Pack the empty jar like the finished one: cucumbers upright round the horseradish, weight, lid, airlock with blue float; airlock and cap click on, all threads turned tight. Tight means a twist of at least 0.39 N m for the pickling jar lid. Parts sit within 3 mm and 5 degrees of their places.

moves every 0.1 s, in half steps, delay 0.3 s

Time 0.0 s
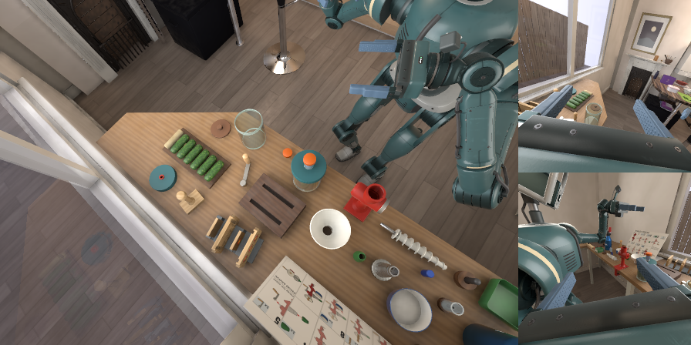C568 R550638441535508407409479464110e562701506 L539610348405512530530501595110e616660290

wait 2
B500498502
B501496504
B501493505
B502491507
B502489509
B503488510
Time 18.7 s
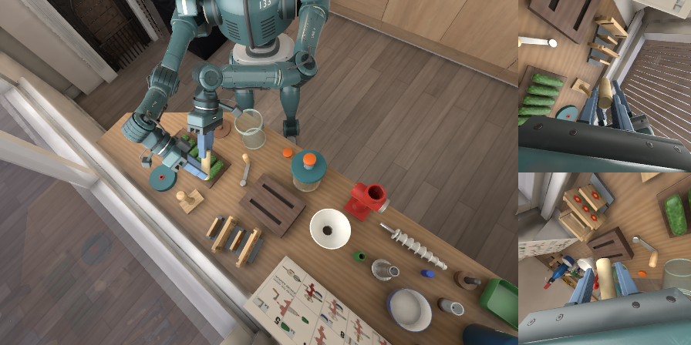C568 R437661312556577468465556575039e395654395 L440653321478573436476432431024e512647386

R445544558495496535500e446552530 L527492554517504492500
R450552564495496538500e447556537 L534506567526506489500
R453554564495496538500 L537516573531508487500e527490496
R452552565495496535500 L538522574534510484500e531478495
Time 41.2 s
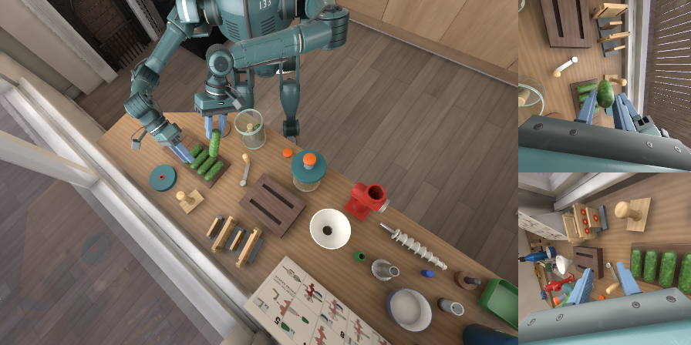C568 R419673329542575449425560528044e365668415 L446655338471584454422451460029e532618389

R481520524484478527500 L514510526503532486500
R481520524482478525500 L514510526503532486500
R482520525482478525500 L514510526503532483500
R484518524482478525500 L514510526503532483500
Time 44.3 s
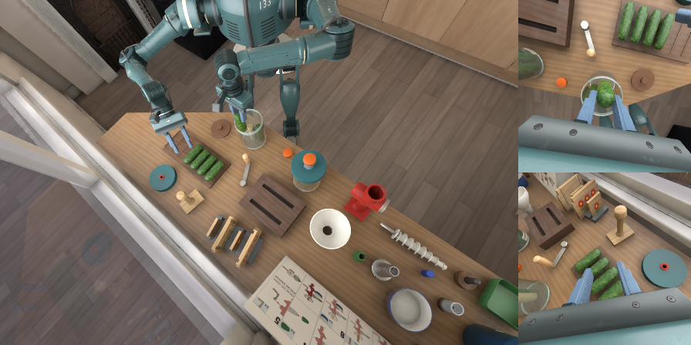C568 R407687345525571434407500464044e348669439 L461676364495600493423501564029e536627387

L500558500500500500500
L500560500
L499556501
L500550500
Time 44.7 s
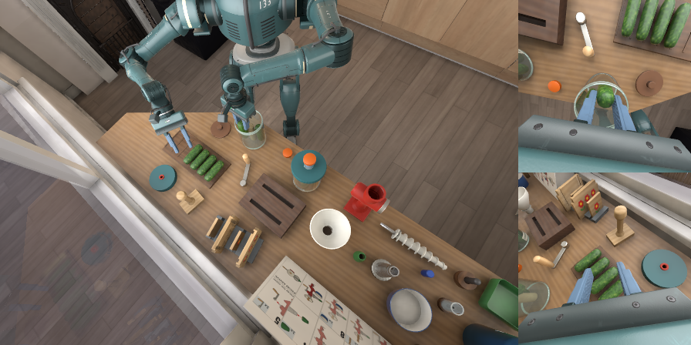C568 R407687345525571434407500464044e348669439 L461689364495600493423501564029e536632386

L500542500
L500524500
hold
L500500500
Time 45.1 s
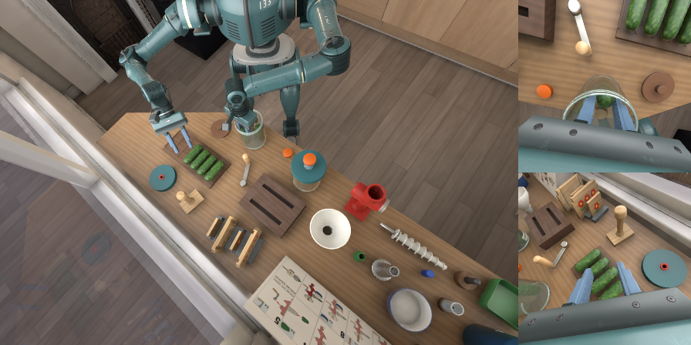C568 R407687345525571434407500464044e348669439 L461700364495600493423501564029e536637385

hold
hold
R497506503500514500500 L500500500
R497514506503526500500 L500502500501500499500
R498520507503532500500 L500504500
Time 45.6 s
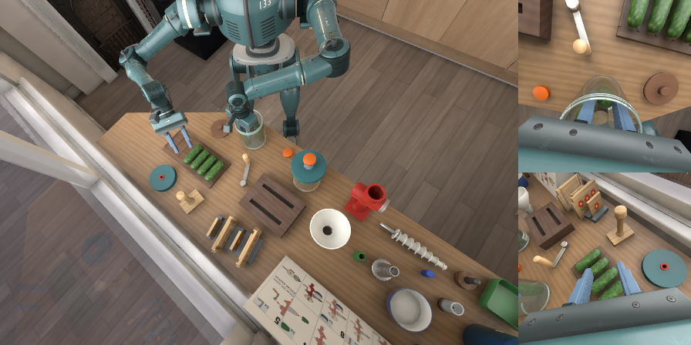C568 R407687345525571434407500464044e348669439 L461701364495600493423501564029e536638385

R497520508503536500497 L500504500500500500510
R498520510503538500500 L500502500500500500505
R498520510503538500500
R497520511504536502500
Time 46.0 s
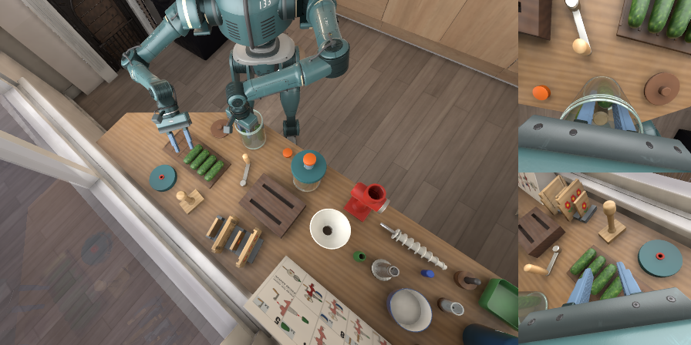C568 R406690347510572431401501486041e350672438 L461702364496600494423501564029e536638385

R497520511504536502500
R497520511503538500500
R497520511503538500497 L500498500
R497522511504538502500 L500484500
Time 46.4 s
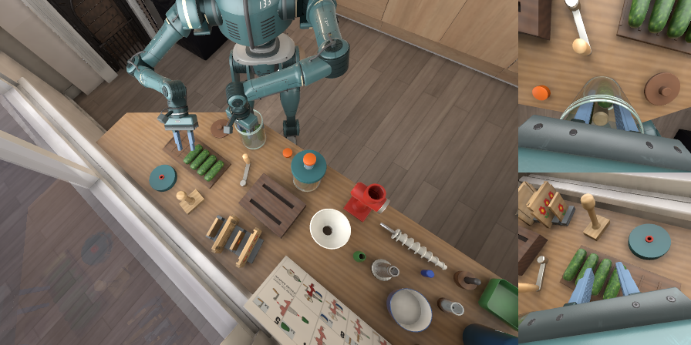C568 R405694349491573433401501514041e354676433 L461702364496600494423501564034e536638385

R497520511504538502500e523502469 L500466500
R497518514503538500500e516488471 L500450500
R495518513503536500500e513480471 L500438500
R498518513503532500500e512482472 L499424499500496503500
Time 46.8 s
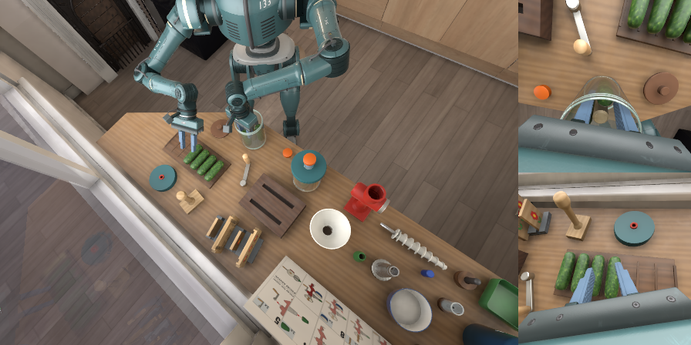C568 R405699351473575440409501541038e360679427 L461699364496600494423501564034e536637385

R498512510503526500500e510482476 L497416494498492504500
R500506506501516499500 L495432489500482508500
L488456484500472514503
L486470480500468517500
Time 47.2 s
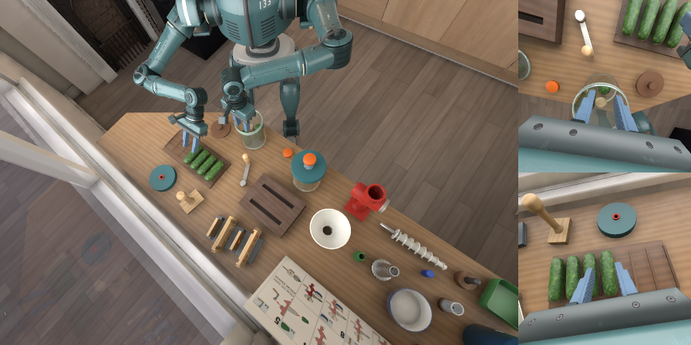C568 R404702354460576449421500561038e363675421 L460683364494600493421500562034e536629386

L488474479500468517504
L488474479500466517500
L488474479500466517500
L488476479500468517500
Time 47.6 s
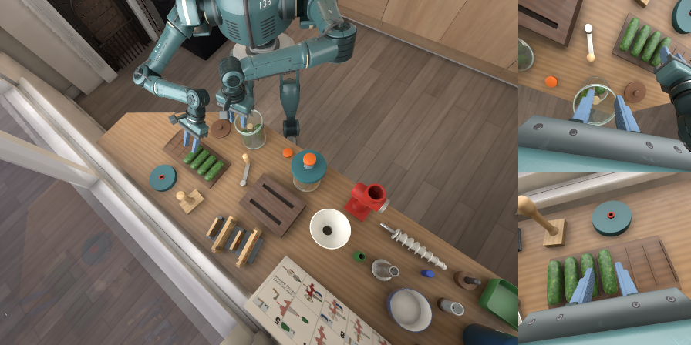C568 R404703354459577450423500563038e363675421 L458675360485598491410490543038e538627387

L488476479497468517503
L488474479497466517500
L488472479500466517500
L488472479500466517500
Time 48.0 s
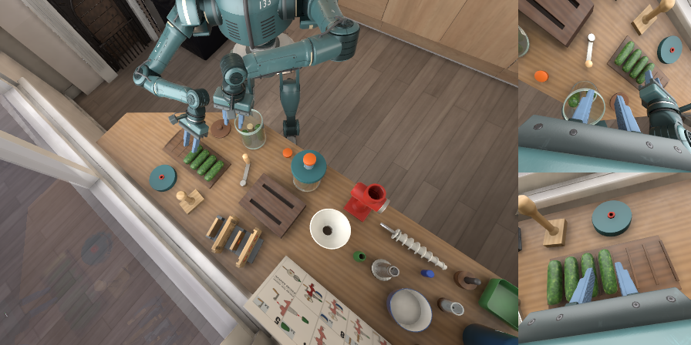C568 R404703354459577450423500563038e363675421 L455670355476596485404479520041e539626387

L489474477500466517503
L489476477500468517500
L489474477498468518500
L489474477497466517500
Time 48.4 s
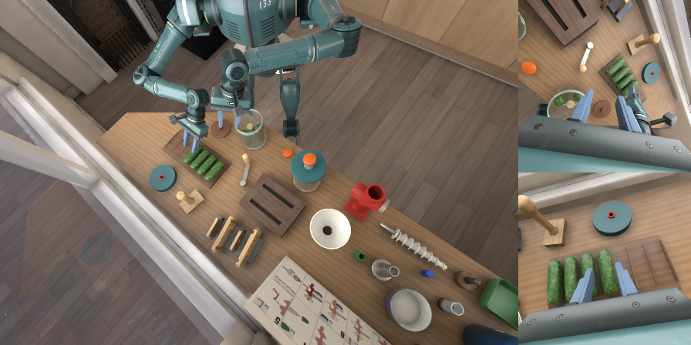C568 R404703354459577450423500563038e363675421 L453664350469592477406467496044e540624388

L491474479498466516503
L489474477500468517500
L489474477500468517500
L489472477500466517500
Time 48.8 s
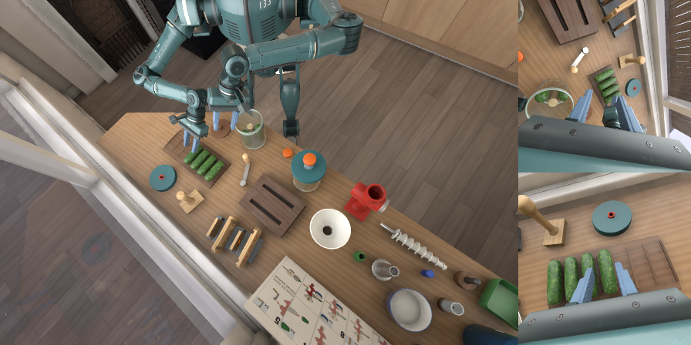C568 R404703354459577450423500563038e363675421 L451658345465588467415455473047e540622388

L491472479500466517503
L492474477498468518500
L492476477498468518500
L491474476498466516500
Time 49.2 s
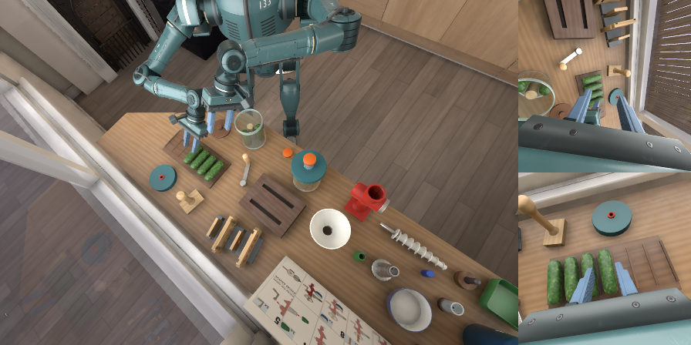C568 R404703354459577450423500563038e363675421 L448652341463583458430445454050e538620389

L489472477498466516503e483478508
L491472479500468517500
L493476476500468517500
L492486472498470516500
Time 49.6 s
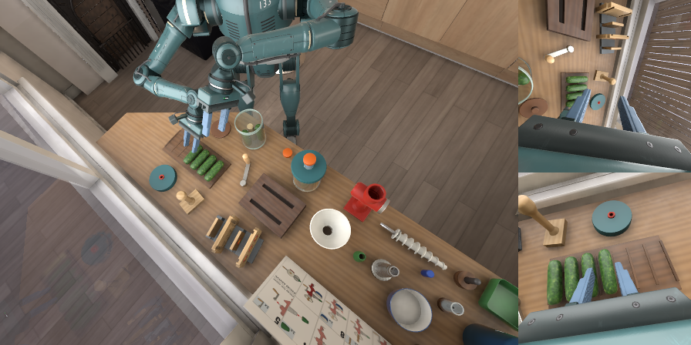C568 R404703354459577450423500563038e363675421 L446647336465578448451437440053e535616390

L488498467498474513500
L487512469500484508500
L491520473500492503500
L496516484
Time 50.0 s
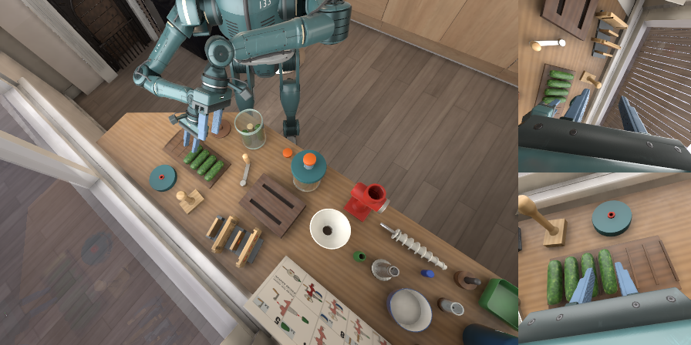C568 R404703354459577450423500563038e363675421 L444643330469573440472432432053e530615391

hold
L500500500
hold
hold
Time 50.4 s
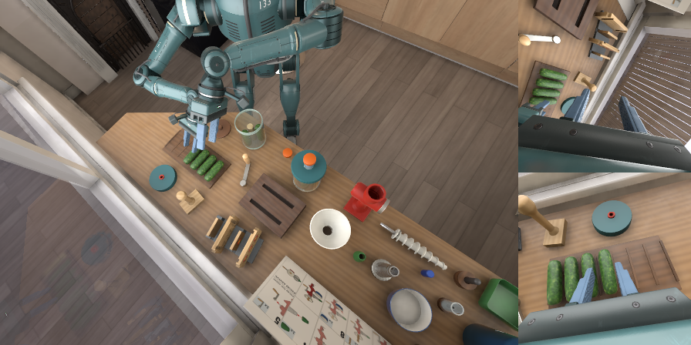C568 R404703354459577450423500563038e363675421 L443646326470573439476432431053e528617390

R490514493500506500500e500496497
R483526485500512500497e499488493
R479532481500514500500e499480490
R481528483500510500500e500482492
R485524487500506500500e499488496
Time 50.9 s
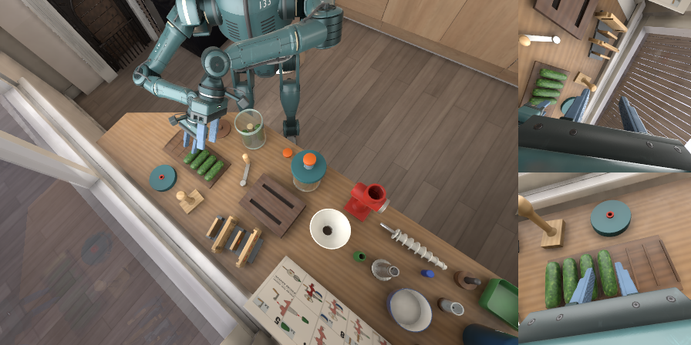C568 R402706352457577452425500567035e363674420 L443646326470573439476432431053e528617390

R488520490e499492499
R489516491e497492500
R490514493e496492501
R489514494e497494500
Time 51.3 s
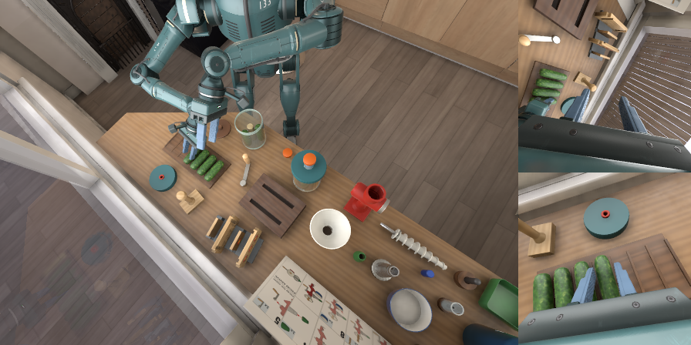C568 R399711349455577455429500570035e363671419 L443646326470573439476432431053e528617390

R490512493
R494508494
hold
R500500500
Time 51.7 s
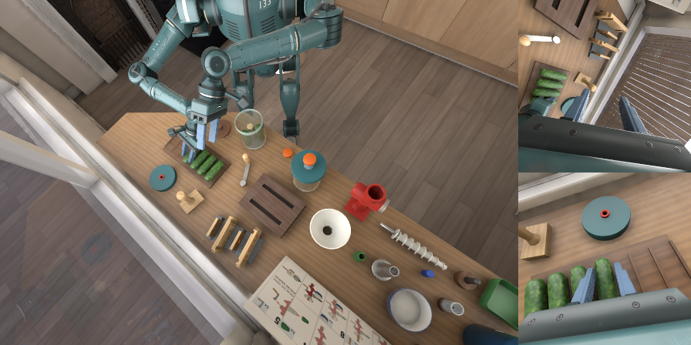C568 R397714347455577455429500570035e362670419 L443646326470573439476432431053e528617390

R500500500500500500496
hold
R500500500500500500496
R500500500500500500496
hold
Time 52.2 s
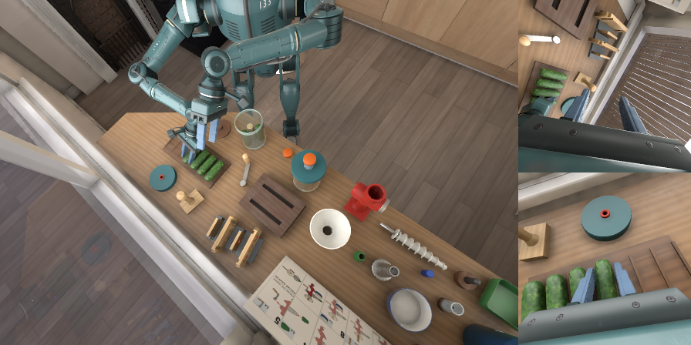C568 R397714347455577455429500570031e362670419 L443646326470573439476432431053e528617390

R500500500500500500496
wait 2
R500478500
R501454499
R510438490500500492500 L500500500
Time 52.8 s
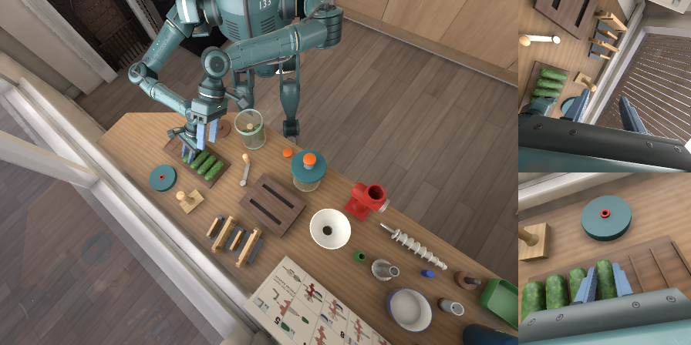C568 R397714347455577455429500570029e362670419 L443646326470573439476432431053e528617390

R520438483502500484500
R533440471503500475500
R545448463504502466500
R549452459504502460500
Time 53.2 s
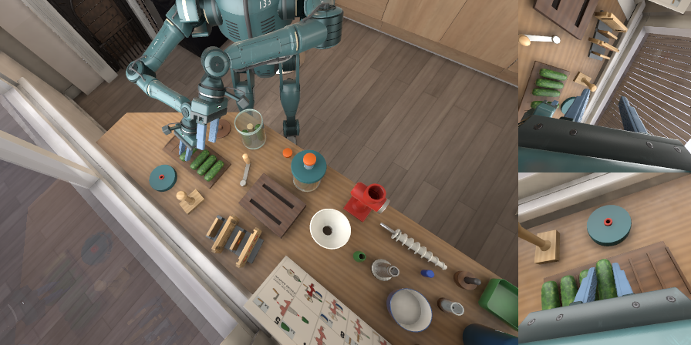C568 R399703345459579455429503570029e362666418 L443646326470573439476432431053e528617390

R548454457504500460500
R548454457504500460500
R550454457504500460500
R549452459505500462500
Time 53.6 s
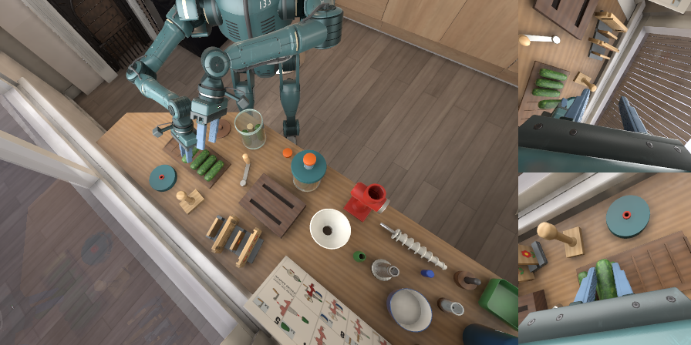C568 R408692337482589458432519571029e367663412 L443646326470573439476432431053e528617390

R549452459505500462500
R548452457502502462500
R546452459502502462500
R546452459504500463500
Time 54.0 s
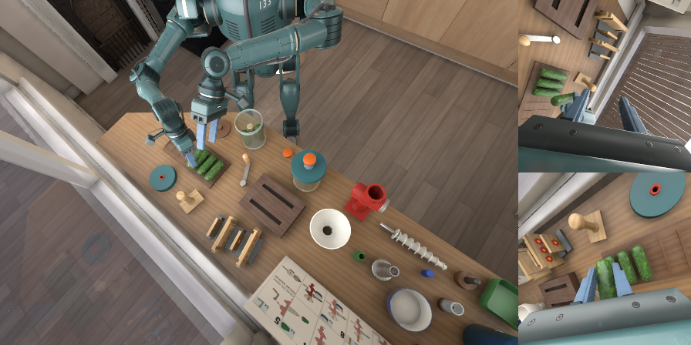C568 R419682328508592463440535572029e374660406 L443646326470573439476432431053e528617390

R548450457505500462500
R549450459504502460500
R546450461502502462500
R539456466502500468500
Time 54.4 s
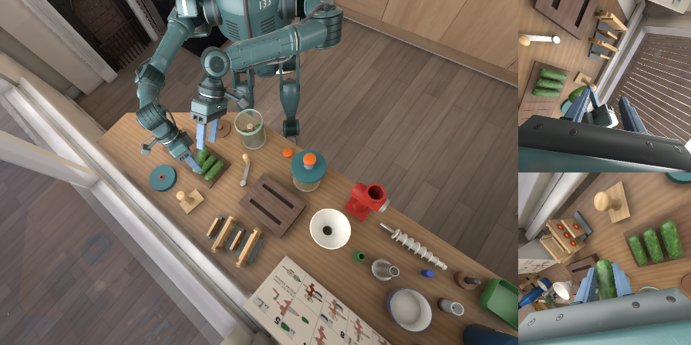C568 R429671320534588466452547574029e382656401 L443646326470573439476432431053e528617390

R529466472502500476500
R517480483500500486500
hold
hold
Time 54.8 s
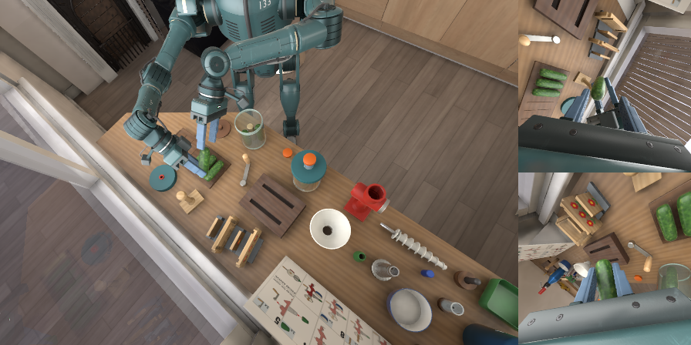C568 R438662312554578468464555575029e391651396 L443646326470573439476432431053e528617390

hold
hold
L497510491500500503496
L493522481
L492526477501500501496
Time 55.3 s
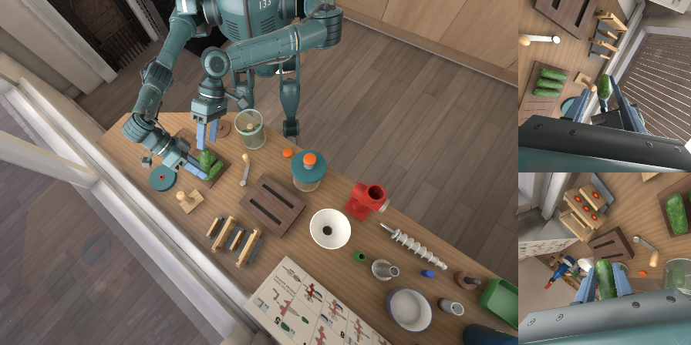C568 R439661312556577468465556575029e392651396 L443646326470573439476432431053e528617390

L492522480
L493520484500500500496
L495518486
L497510491500500500496
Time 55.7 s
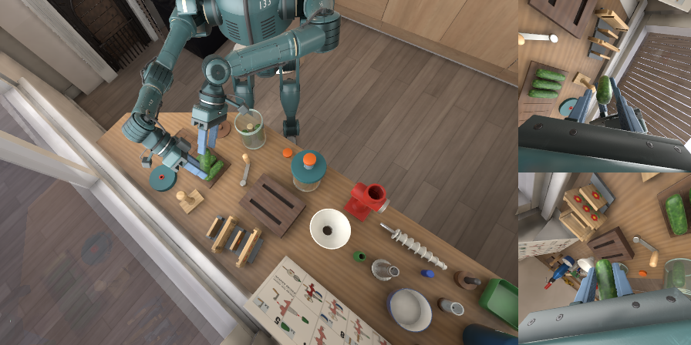C568 R439661312556577468465556575029e392651396 L442650322469573439477432431045e525620389

L500504497
hold
L500500500500500500496
L500500500
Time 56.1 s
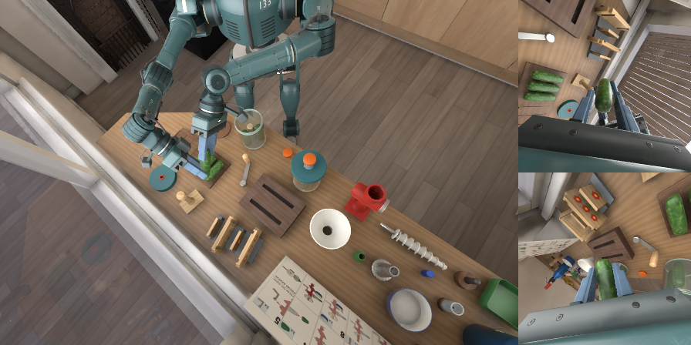C568 R439661312556577468465556575029e392651396 L441653320469573439477432431037e524622388

L500500500500500500496
hold
L500500500500500500496
hold
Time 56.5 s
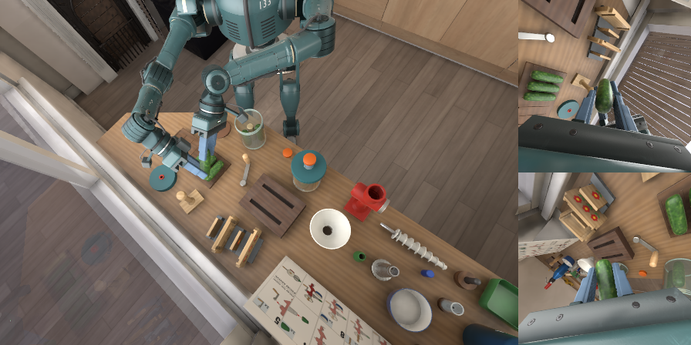C568 R439661312556577468465556575029e392651396 L441654320469573439476432431030e524622388

L500500500500500500496
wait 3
R500500500500500500515
hold
hold
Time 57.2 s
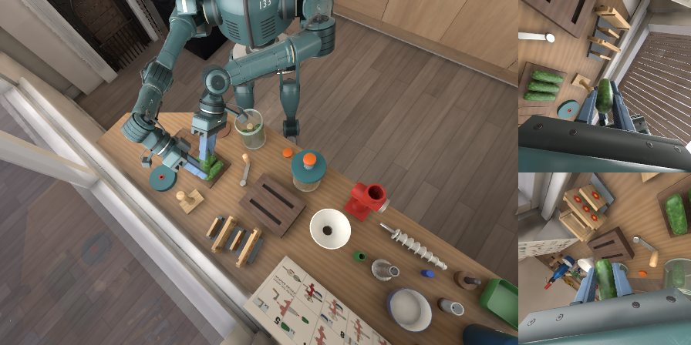C568 R439661312556577468465556575029e392651396 L441654320469573439476432431028e524622388

hold
R489496500
R472486499
R457486505496496504500 L503492506
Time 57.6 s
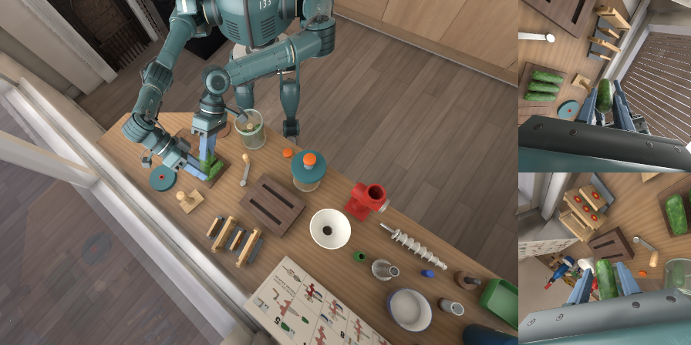C568 R439661312556577468465556575044e392651396 L441654320469573439476432431028e524622388

R454496513490488512500 L508482520500502500500
R461510520484482518500 L512480536504508496500
R473518526481480521500 L517490550510514490500
R478524529481478521500 L519502554513520485500
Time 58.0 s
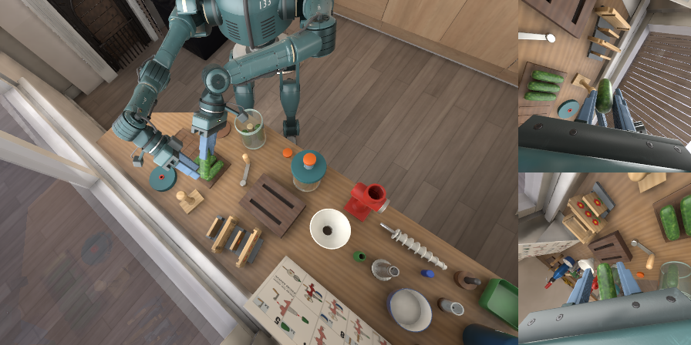C568 R431659313554578468460557571044e388650398 L442652321468573439476432431028e526621388

R481526529483478522500 L520512556515524483500
R480526528481478524500 L520518556517526483500
R481524526480476522500 L521520557517528483500
R480524528480476522500 L521520557517528483500
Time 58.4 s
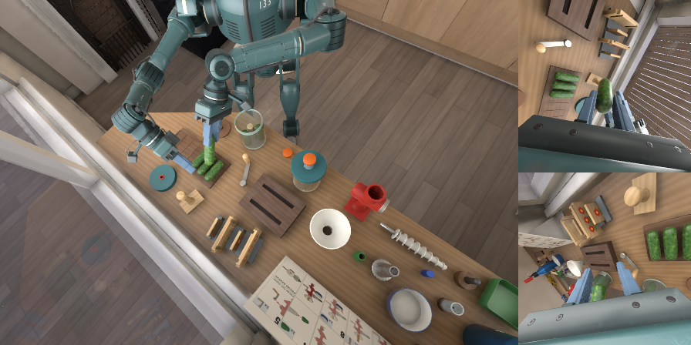C568 R426664319546581464441559555044e379655402 L445652333468581450460441430028e531619389

R481524529481478521500 L521520557517526483500
R481524529481478521500 L521520557517526481500
R481524526480478522500 L521518557517526481500
R480522528480478522500 L521518557517526483500
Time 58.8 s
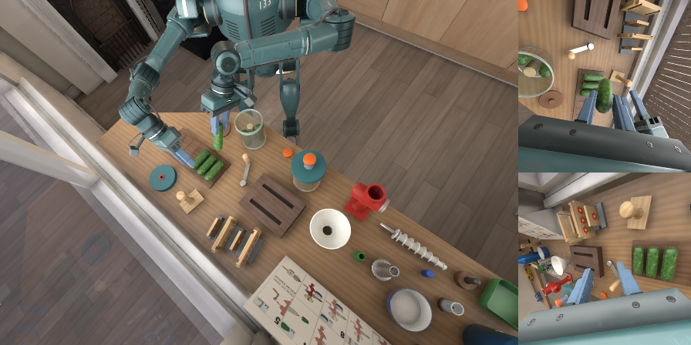C568 R421669325539582458424554535044e371660408 L450656345470590468440456433028e535620389

R480522528481478521500 L523518556517526483500
R481524526483476522500 L524516554516526482500
R481524526481476524500 L523516556516526482500
R480522528480478522500 L523518556517526483500
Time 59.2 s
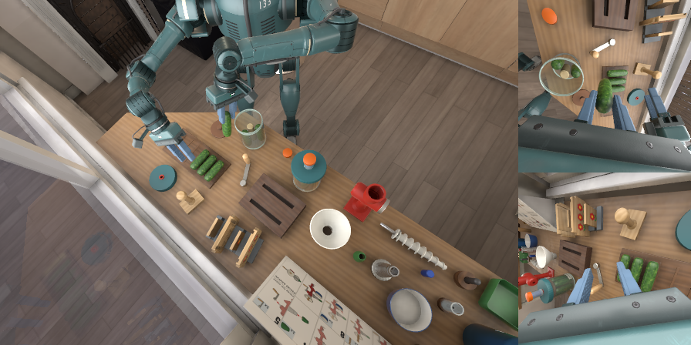C568 R417674330533581452412545514044e364664415 L455660357478596485423473442028e537621389

R481522529480478522500 L524518557517526483500
R481522526480478522500 L523514550516524482500
R481522526481478521500 L519512543513520485500
R481522526481478521500 L512508530510514490500
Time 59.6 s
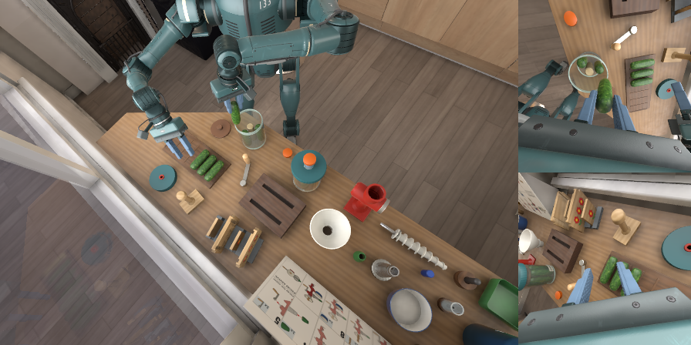C568 R413679336528578445405529493044e357666424 L460664369489599500411490456028e537622388

R481522526480476522500 L505504514
R484520527481478521500
R485516522485482517500 L500500500
R490512515491488511500
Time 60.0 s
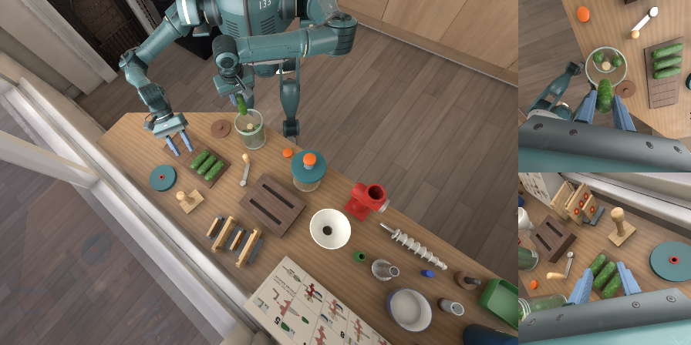C568 R409684342526574438404511473044e350667434 L463665376497600508406500466028e537622388

hold
R500502500499500501500
hold
hold
